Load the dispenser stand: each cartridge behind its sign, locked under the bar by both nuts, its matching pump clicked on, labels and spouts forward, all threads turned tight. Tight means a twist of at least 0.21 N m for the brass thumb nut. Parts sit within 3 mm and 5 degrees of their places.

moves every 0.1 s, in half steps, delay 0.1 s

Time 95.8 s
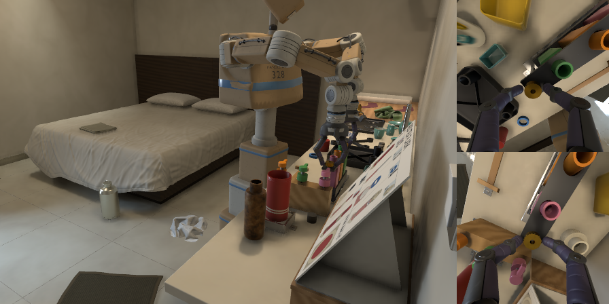C520 R590598505500600501600500502033t500474646i500524647e542503505 L623598560500600500414500450033t500526646i500476646e634503608

R499496503499380498500 L500496504500382500500
R499496503500380500500i500501500 L497498504500380500500e501516497
R499496503500380500500e506500504 L499498503500382500500e498506496
R499496503500382500500e502510499 L499496503500382500500e495498498
R497498504500380500500 L498498505502380499500
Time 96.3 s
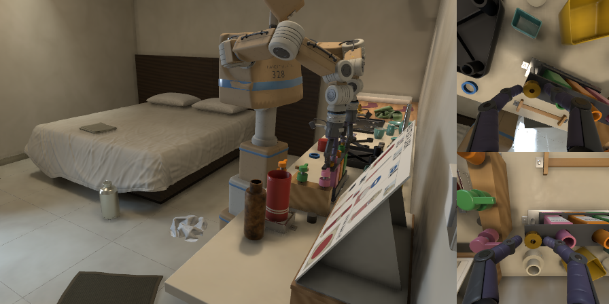C520 R590598506500600501545499589036t500473646i500526647e543498506 L623598560500600500504500400035t500527646i500475646e635507608

R498498505500378500500e505504502 L500496504502378499500e496504497
R498496505500378500500e503508501 L500498504500378500500e496498497
R499496503500378500500 L499496503500378500500e496496497
R499496503499378498500e506502504 L499496503500380500500e499500498
R499498503499382498500e503506501 L500496504500382500500e501502497
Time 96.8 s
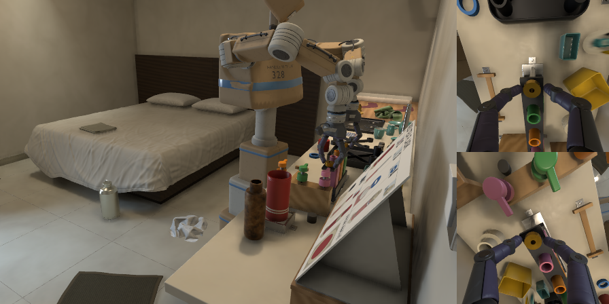C520 R590598506499600501440499580036t500473646i500526647e543498506 L623598560500600501591501459035t500527646i500475646e635507608

R499498503500380500500e506502504 L500498504500382500500e502504499
R499496503500378500500e506504504 L500498504500378500500e498502501
R500496504500378500500e503506501 L500498504500378500500e497502499
R497498504500380500500e504504503 L499496503500380500500e495504498
R497498504500380500500e504502503 L497496504500380500500e496502497
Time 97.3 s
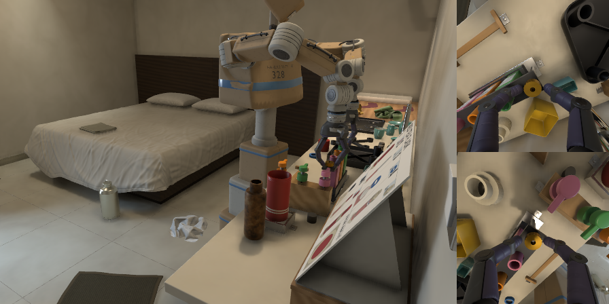C520 R590598506499600501401500483036t500473646i500526647e543499506 L623598560500600500578500562035t500527646i500475646e636507609

R499496503499378498500e503504501 L498498505500378500500e496500502
R500496504499378498500t500505500i500495500 L500498504500380500500t500494500i500504501e501502497
R500498504500380500500 L500498504500382500500e501504497
R499496503500388500500t500505500i500495500 L500498504500388500500t500494500i500504500
R499496503500434500500t500501500i500499500 L500498504500434500500t500498499i500502499
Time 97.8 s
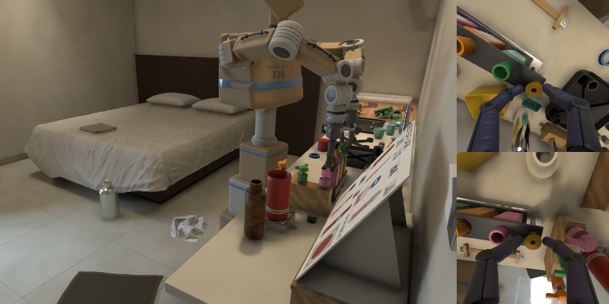C520 R590598506500600500471500404029t500477646i500523647e544497507 L623598560500600500480500598029t500523646i500477647e636507609

R499496503500488500500t500505499i500493498 L499496503500488500500t500495498i500506498
R499498503500550500500t500509497i500486495 L498496501500548500500t500491497i500512496
R498498501500596500500t500513495i500480492 L498496501498594501500t500486495i500518493
R498496501500616500500 L499496503498616501500
R497496504498620501500t500513495i500481493 L500498504500622500500t500485495i500516494
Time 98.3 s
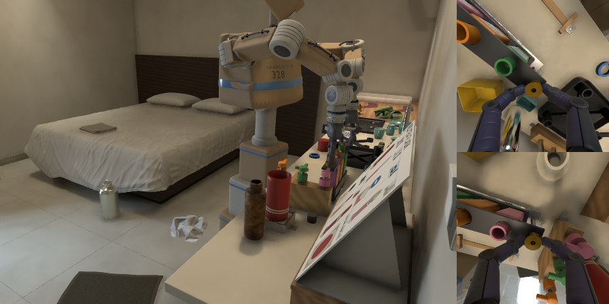C520 R590598506500600500465500406024t500480646i500520646e544497507 L623598560500600500486500599023t500522646i500482646e636507609

R497496504498622501500 L500496504500622500500
R499496503500620500500 L500496504500620500500e486472494
R499496503500622500500 L502496504498622501500i500517494
R498496505500620500500 L501496502498620501500e492488497
R500496504498622501500e502516499 L501496502500622500500e496500497
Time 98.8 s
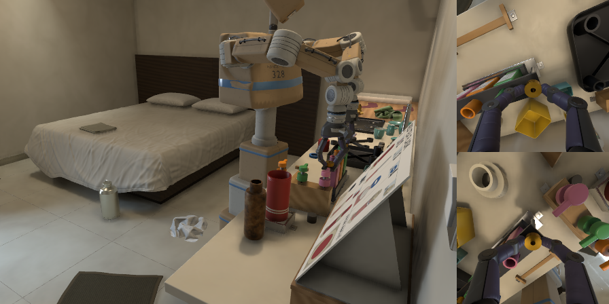C520 R590598505500600501401500489023t500480645i500520646e542504505 L623598561499600500582500557023t500520646i500481646e633501608

R500496504498622501500e504506503 L501496502499622498500e496506495
R500496504500618500500e504500503 L501498502499618498500e496506495
R500496504500618500500e504500500 L499498503498618501500
R500496504500622500500 L499498503500622500500e494500496
R502496504500622500500e504502503 L499496503500622500500e499506498
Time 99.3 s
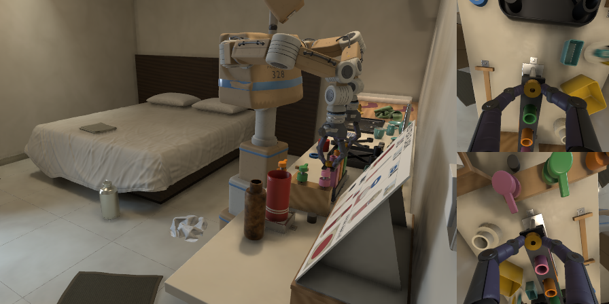C520 R590598505500600500445500583023t500480645i500520646e541506504 L623598561500600501588501452023t500519646i500480646e633500608

R502496504500622500500 L499496503498620501500e500506500
R502496504500620500500e504498503 L501498502498620501500e499504498
R499496503500620500500e504498503 L501498502499620498500t500488496i500519493e499504498
R501496502500620500500e504500503 L499496503499620498500e499502498
R501496502500622500500e504500503 L500498504498622501500e500502500
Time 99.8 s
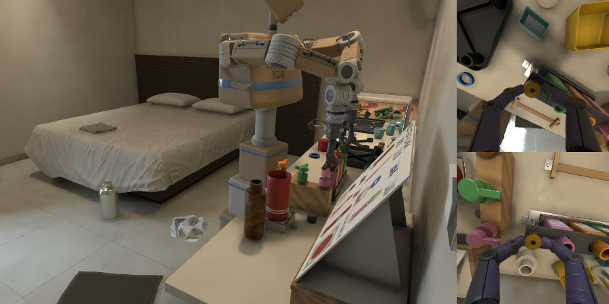C520 R590598506500600501550499587023t500480645i500520646e541506504 L623598561500600501497501400023t500519646i500480646e633500607

R501496502500622500500 L501498502498622501500e500500500
R501496502498622501500e504500503 L501498502500622500500e499500498
R501496502498620501500e506498504 L501498502500618500500e499502498
R501496502498620501500e504500500 L502496504500620500500
R500498500500620500500 L501498502498620501500
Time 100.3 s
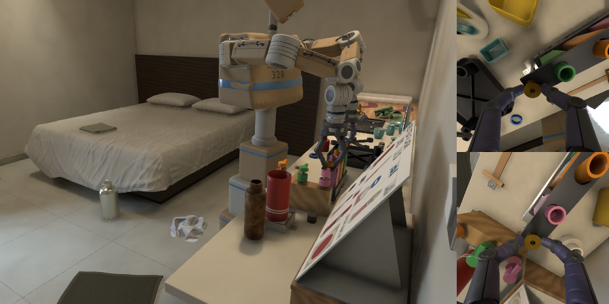C520 R590598506500600500600500494023t500480645i500519646e541506504 L623598561500600500409500458023t500520646i500480646e632500607

R498496501499622498500e496516497 L501498502498622501500
R498496501499616498500 L501496502500614500500
R499496503500574500500 L501498502500574500500
hold
hold
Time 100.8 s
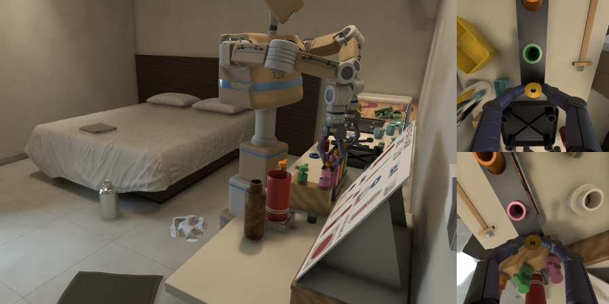C520 R590598506500600500552500415023t500480645i500519646e540510503 L623598561500600500414500551023t500520646i500481646e629495607

hold
R498496501498496501500t500507498i500491497 L499496503499496498500t500493498i500509497
R498496501498486501500t500499500i500499500 L499496503499484498500t500499500i500501500
R499496503500446500500t500498500i500502500 L499498503500444500500t500502500i500498500
R499496503500404500500t500496500i500504500 L499498503500404500500t500504500i500496500
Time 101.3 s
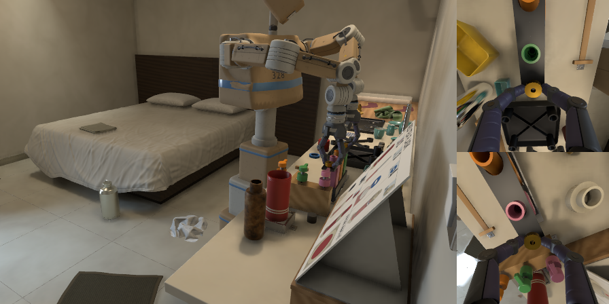C520 R590598506500600499554500416024t500478646i500519646e541509504 L623598561501600500413501549024t500521647i500481646e629495607

R497498504500382500500i500504500e508476507 L499498503500384500500t500505499i500494500
R498498505500380500500 L500498504500380500500e517534503
R500496504499380498500i500503500 L500498504500380500500
R499496503500378500500t500499500 L500498504500378500500
R496496502500378500500 L499498503499378498500
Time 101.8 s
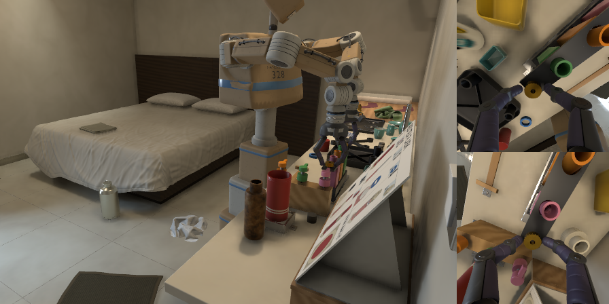C520 R590598506501600500600499499033t500475646i500524646e541504504 L623598560500600500411500454036t500527646i500474646e634502608

R499496503500380500500i500501500 L500498504501382497500
R499496503500380500500 L498498505502382499500t500499500
R500496504500382500500 L500498504500382500500e501512497
R498496505499378498500e507496505 L500498504500380500500e499504498
R500496504499380498500 L499496503500382500500e496502497
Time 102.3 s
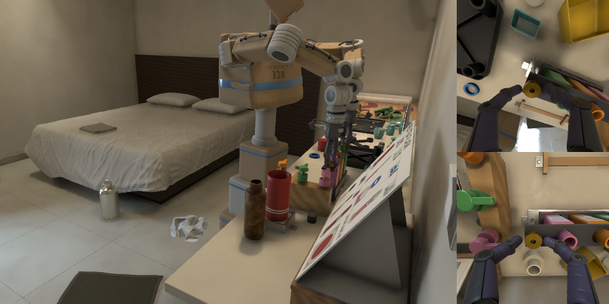C520 R590598505500600501545499589035t500474646i500525646e543499506 L623598560500600501501501400036t500527646i500474646e635508608

R496498502498382501500e506504504 L497496504500382500500e497502499
R499496503498380501500e505508502 L500498504500380500500e500502500
R499496503500380500500 L500498504500382500500e498500501
R499496503500380500500e506502504 L499498503500382500500e497502499
R497496504500378500500e505508502 L499496503500378500500e499502498
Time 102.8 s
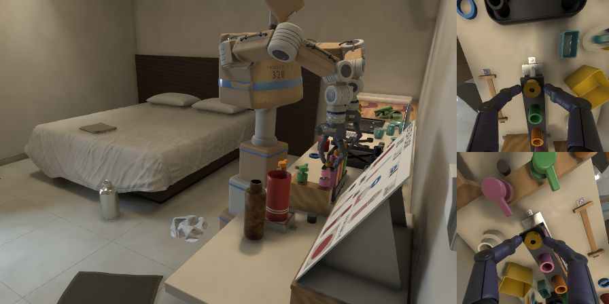C520 R590598506500600501441499581035t500474646i500525646e543499506 L623598560499600500589501454036t500526646i500474646e635508609

R500498504500380500500 L500496504500380500500e500504500
R500498504499380498500e506500504 L500498504502380499500e495502498
R499496503499382498500e503508501 L500498504500382500500e499498498
R496498502500382500500e503508501 L498498505500382500500e499502503
R499494503500380500500e506502504 L499496503500380500500e497500499
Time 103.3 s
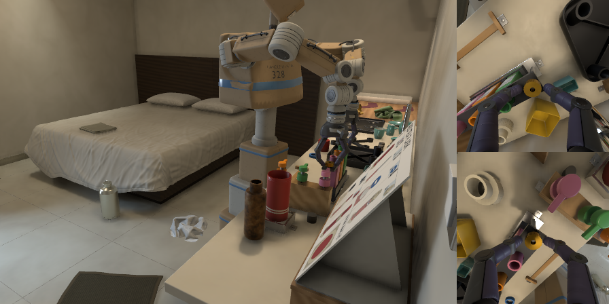C520 R590598506500600501401500484035t500474646i500525646e543499506 L623598561500600500581500559036t500526646i500474646e636508609

R500496504500378500500e506504504 L500498504500378500500e497502499
R500496504500378500500t500505500i500496500 L499498503500380500500t500495500i500504500e496500497
R499498503499380498500 L500498504500382500500e499502498
R499496503499388498500t500505500i500496500 L500498504500390500500t500495500e499504498
R497496504500432500500t500504500i500496500 L498496505500432500500t500501500i500504500
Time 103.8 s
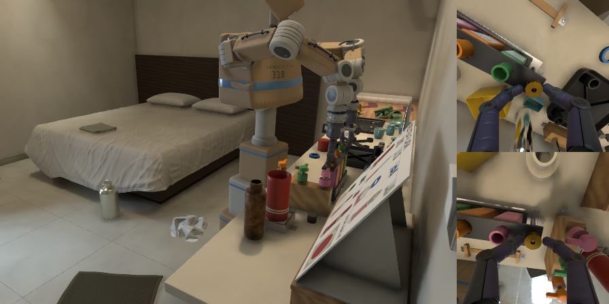C520 R590598506500600500470500404029t500477646i500523646e544497507 L623598560500600500484500599030t500523646i500477646e636507609

R499496503500490500500t500501500i500498500 L499496503500488500500t500498499i500502499
R498498501500550500500t500506498i500492497 L499498503500550500500t500494498i500507498
R498498501500596500500t500511496i500485494 L499498503498596501500t500488496i500515495
R499498503498618501500t500513495i500482493 L499496503498618501500t500486496i500518494
R499496503498620501500t500513495i500482494 L499498503500618500500
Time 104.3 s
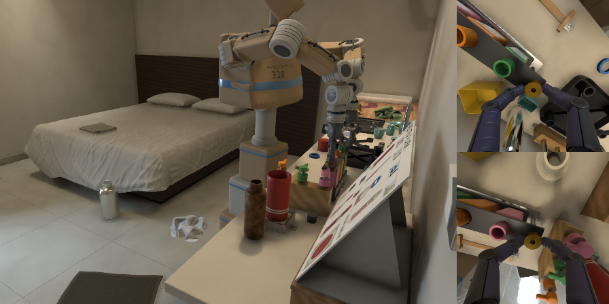C520 R590598506500600500464500407024t500479646i500520646e544497507 L623598561500600500491500600024t500522646i500481646e636506609

R499496503500620500500i500483494 L499496503500618500500t500486496
R499496503500618500500 L500496504500620500500
R499496503500620500500 L502498504498622501500t500487495
R499496503500622500500 L501498502498622501500e495492498
R499496503500622500500e500516500 L499498503500620500500e496502497
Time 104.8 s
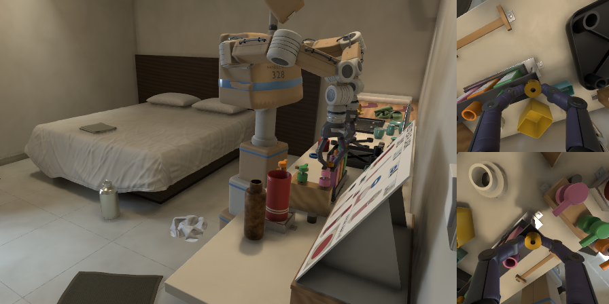C520 R590598506500600501401500489023t500480645i500520646e542504505 L623598561499600500584501554023t500520646i500481646e633500608

R500496504498622501500 L499498503500622500500e493506495
R500496504498622501500e505502502 L501498502500622500500e496502497
R499496503500622500500e503498501 L501498502498620501500e496506497
R499496503500620500500e503498501 L499498503497620499500e496506497
R500496504500620500500e503500501 L499498503497620499500e496504497
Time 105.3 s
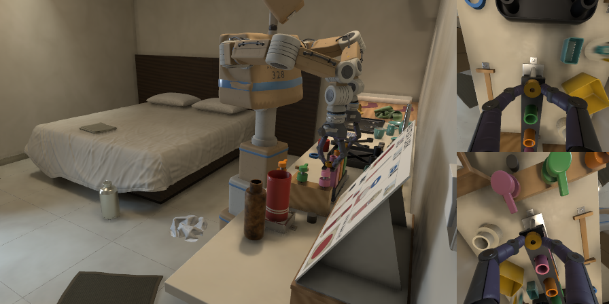C520 R590598506500600501446500584023t500480645i500520646e541506504 L623598561499600501586501448023t500520645i500480646e632500607

R500496504500620500500 L500498504500622500500e496504497
R499496503500620500500e504500503 L502498504500622500500e496504497
R499496503500620500500 L501498502498620501500t500489496i500519492e503504501
R502496504500620500500e506500504 L502498504498618501500e500504500
R501498502500620500500e506498504 L501498502497618499500e500502500
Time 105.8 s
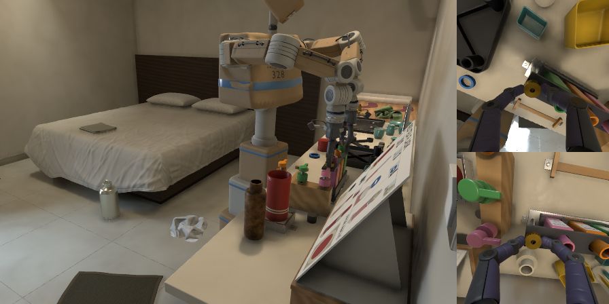C520 R590598506501600500551499586023t500480645i500520646e541506504 L623598561500600501492501400023t500519645i500480646e632501607

R501496502500620500500e506500504 L501498502497620499500e500504500
R501496502500622500500e506502504 L501496502500622500500e500500500
R501498502500622500500e506502504 L501498502500622500500e500500500
R499496503500622500500e505498502 L501498502498622501500e497500499
R499496503498620501500 L501496502498618501500
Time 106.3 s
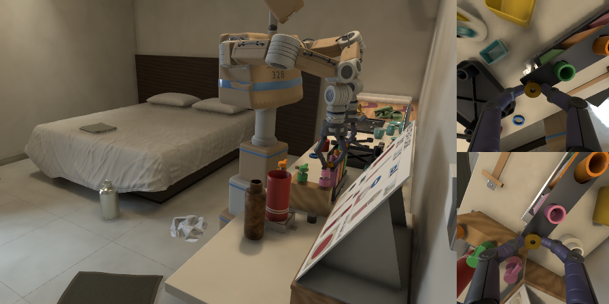C520 R590598506500600500600500493023t500480645i500519646e541506504 L623598561501600500407501462023t500520645i500481646e632500607

R501498502498622501500 L501496502500622500500
R499496503500610500500 L499498503500612500500
R499496503499574498500 L501496502498574501500
L499496503498526501500
hold
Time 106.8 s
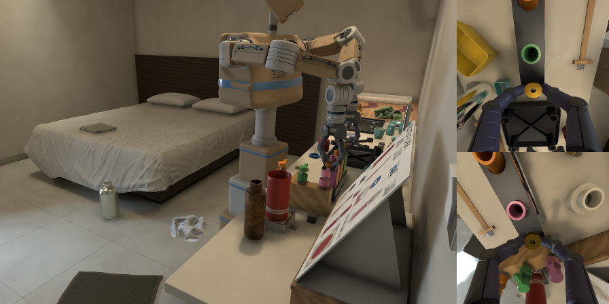C520 R590598506500600500552500414023t500480645i500519646e541510504 L623598561500600500416500554023t500521646i500481645e630496607

R499496503500500500500
Rt500510497i500487496 Lt500491497i500513496
R499496503500496500500t500503499i500496499 L501498502500496500500t500497499i500505499
R499496503500484500500t500499500i500501500e506490504 L501498502500486500500t500501500i500499500
R499498503500446500500t500497500i500503500 L499498503500446500500t500503500i500497500
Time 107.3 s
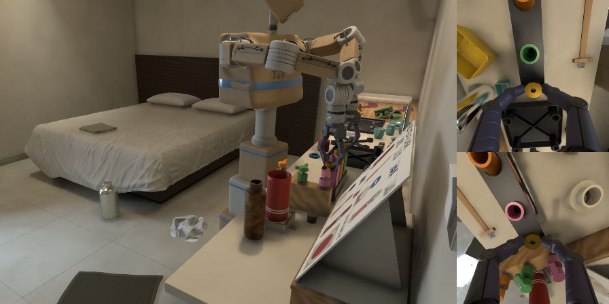C520 R590598506500600500552500414024t500479646i500520646e541510503 L623598561500600500416500554024t500522646i500481646e630496607

R499498503500406500500t500496500i500504500 L499498503500404500500t500503500i500496500
R499496503501386502500 L500498504500384500500
R499496503499382503500 L500496504500380500500
R500496504500382500500t500499500i500502500e512478510 L498496505500380500500t500501500i500498500
R498496505500384500500t500499500 L498498505500382500500t500501500i500498501
